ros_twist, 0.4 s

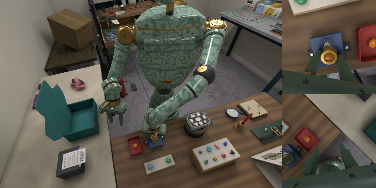R 467 -276 154, 30 -5 -95, -21 -98 -2, 49. L 493 -74 45, -2 -1 -100, -6 -100 1, 40. Base. Camera 815 -60 769, -66 -12 -74, -9 99 -8

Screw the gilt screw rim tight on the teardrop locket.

right_twist: {linear: {x: 0.000, y: 0.000, z: 0.000}, angular: {x: 0.00, y: 0.00, z: 0.00}}
right_gripper: {position: 0.049}
left_twist: {linear: {x: -0.002, y: -0.001, z: 0.000}, angular: {x: 0.01, y: 0.01, z: 0.86}}
left_gripper: {position: 0.055}
cmd_vel: {linear: {x: 0.000, y: 0.000}, angular: {z: 0.000}}
